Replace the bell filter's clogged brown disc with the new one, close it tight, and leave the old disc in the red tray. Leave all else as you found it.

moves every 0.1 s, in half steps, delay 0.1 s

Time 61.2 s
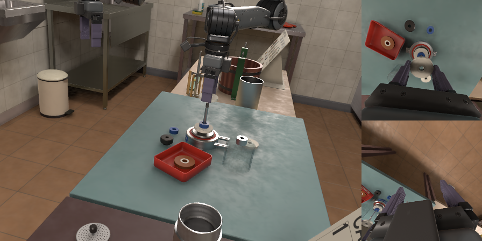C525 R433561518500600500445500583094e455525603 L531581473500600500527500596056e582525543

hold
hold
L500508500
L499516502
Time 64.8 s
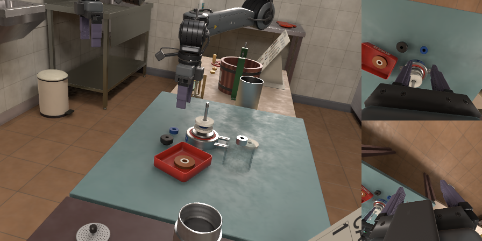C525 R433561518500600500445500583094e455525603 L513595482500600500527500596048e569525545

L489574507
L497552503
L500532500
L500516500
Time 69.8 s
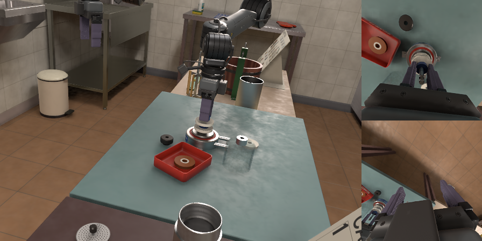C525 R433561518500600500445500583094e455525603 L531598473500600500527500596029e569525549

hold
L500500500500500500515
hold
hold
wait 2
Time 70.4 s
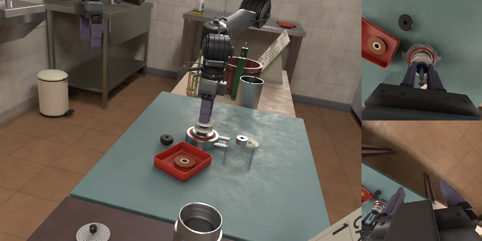C525 R433561518500600500445500583094e455525603 L531598473500600500527500596031e569525550

hold
hold
hold
L501486498
L501470498
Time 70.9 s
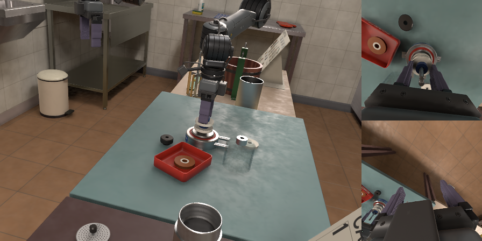C525 R433561518500600500445500583094e455525603 L531598473500600500527500596044e569525550

L501446498
L502428501
L510432502
L518450503e541496494
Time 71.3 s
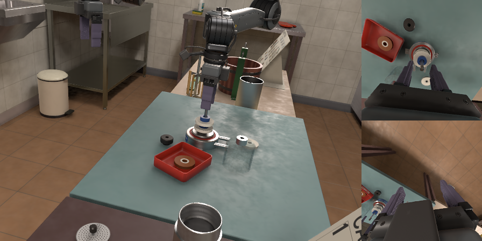C525 R433561518500600500445500583094e455525603 L532585473500600500527500596044e577525546

L515474501e520498510
Le502498518
hold
L500500500e493498519
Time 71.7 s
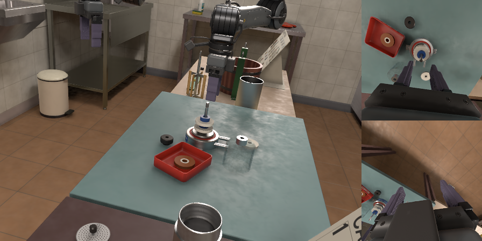C525 R433561518500600500445500583094e455525603 L534580473500600500527500596044e583524547

Le490500522
hold
L500500500500500500532e490500515
L532502501
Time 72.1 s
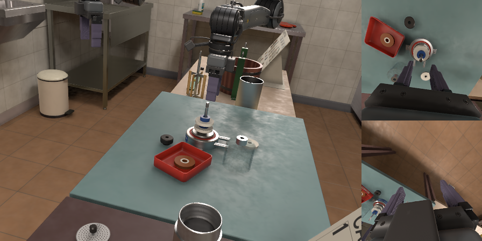C525 R433561518500600500445500583094e455525603 L534580473500600500527500596044e581524550

L570508507
L591522508
L595536508
L590548506
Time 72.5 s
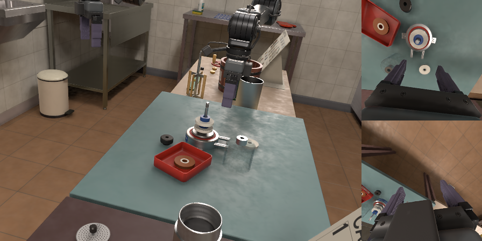C525 R433561518500600500445500583094e455525603 L549584474500600500527500596076e580523558

L583560505
L571572505
L556582504e489500496
L536580501e500502487
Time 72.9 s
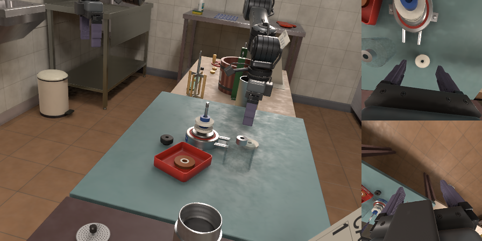C525 R433561518500600500445500583094e455525603 L566598476500600501527500596076e574522563

L521572501e504504482
L509552499e503504486
L502534501e503502491
L500516500
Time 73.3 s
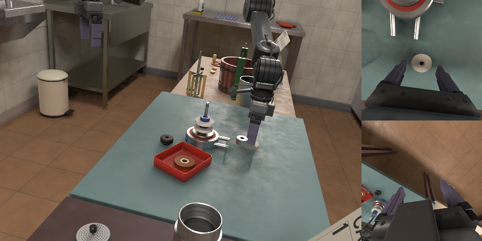C525 R433561518500600500445500583094e455525603 L571612476500600500527500596076e574523560

hold
L498500499
hold
hold
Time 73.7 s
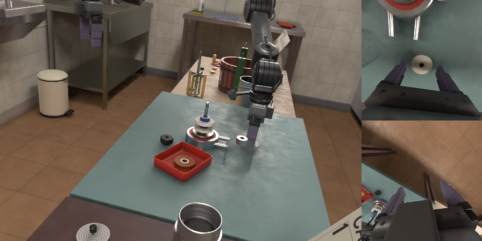C525 R433561518500600500445500583094e455525603 L570614476500600500527500596076e574523559

L501506498
L499514497
L498518499
L500518500
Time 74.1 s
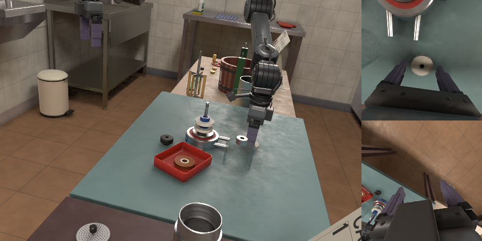C525 R433561518500600500445500583094e455525603 L570616476500600500527500596076e574523558

L500512500
L500504500
hold
L499500502500500500476
hold
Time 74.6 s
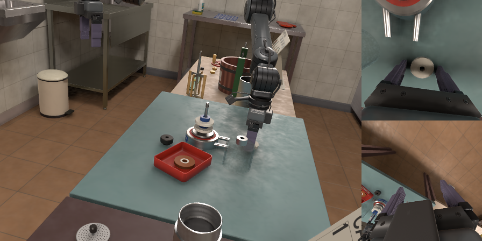C525 R433561518500600500445500583094e455525603 L570618476500600500527500596076e574524557

hold
hold
hold
hold
hold
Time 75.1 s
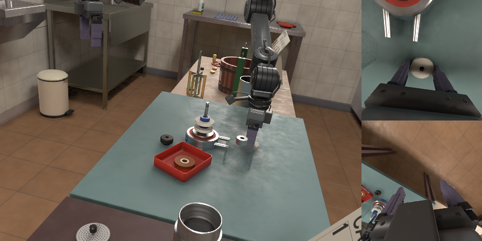C525 R433561518500600500445500583094e455525603 L570618476500600500527500596057e574523557

hold
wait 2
L500486500
L500466500
L496438499
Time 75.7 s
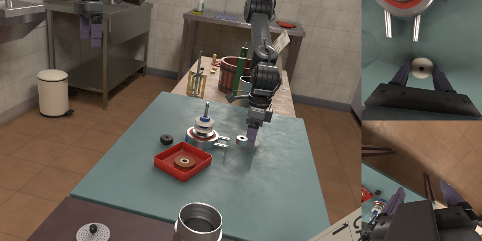C525 R433561518500600500445500583094e455525603 L570615476500600500527500596057e574523558

L490414498
L475402497
L460402498
L441410497
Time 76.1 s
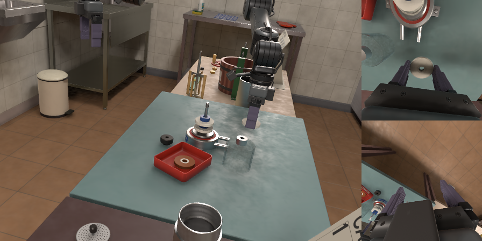C525 R433561518500600500445500583094e455525603 L566596475500600500527500596057e574522563

L427420494
L413436493
L403454492
L400478493499500502500
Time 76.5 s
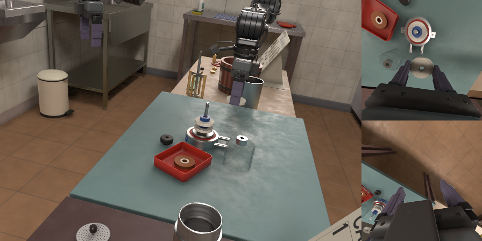C525 R433561518500600500445500583094e455525603 L549580474501600500527500596057e580522561

L407498493
L436512495
L465518497
L487514500
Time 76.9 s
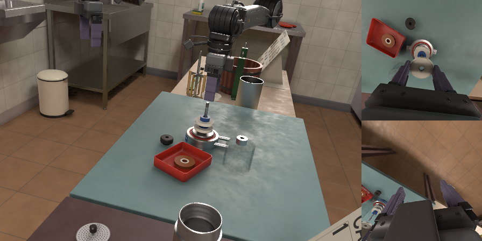C525 R433561518500600500445500583094e455525603 L532580473500600500527500596057e580524551

hold
hold
L500500500
hold
L499508502
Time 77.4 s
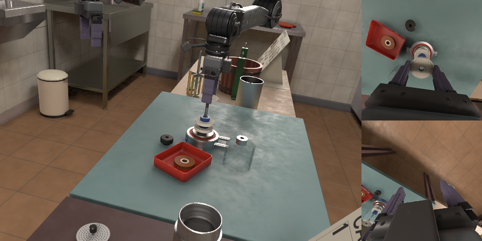C525 R433561518500600500445500583094e455525603 L531582473500600500527500596057e579524550

L497516501
L498522499
L500526500
L500538500
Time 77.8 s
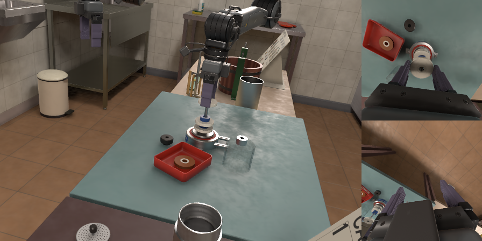C525 R433561518500600500445500583094e455525603 L531585473500600500527500596057e579524550

L500550500
L500544500
L502528501
L502514501
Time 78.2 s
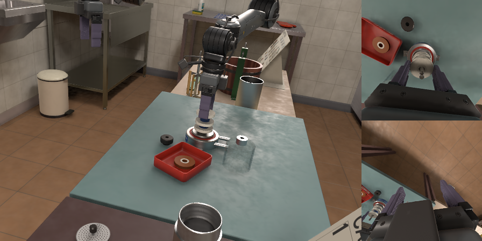C525 R433561518500600500445500583094e455525603 L531595473500600500527500596057e577525550

hold
hold
hold
L500500500500500500515
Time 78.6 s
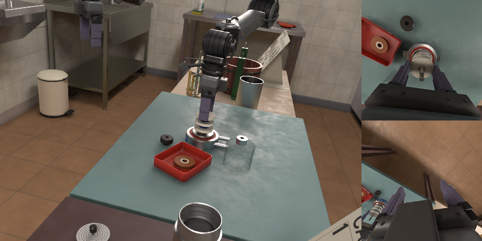C525 R433561518500600500445500583094e455525603 L531596473500600500527500596057e577525550

hold
hold
hold
hold
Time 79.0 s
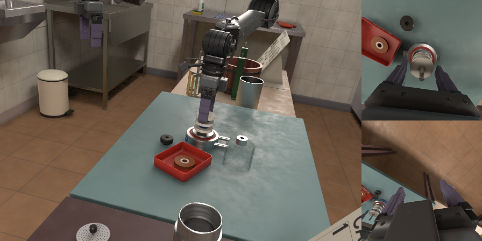C525 R433561518500600500445500583094e455525603 L531596473500600500527500596072e577525550

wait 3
L500488500
L500472500
L500452500
L503436499
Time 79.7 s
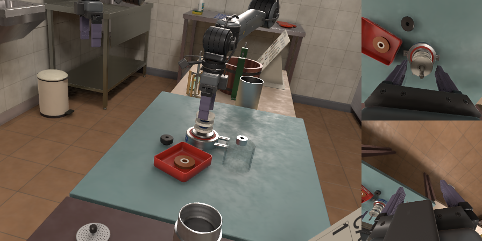C525 R433561518500600500445500583094e455525603 L531593473500600500527501596072e577524550

L511440489
L521454474501500498476
L535472451e478504483
L550488433e468504477
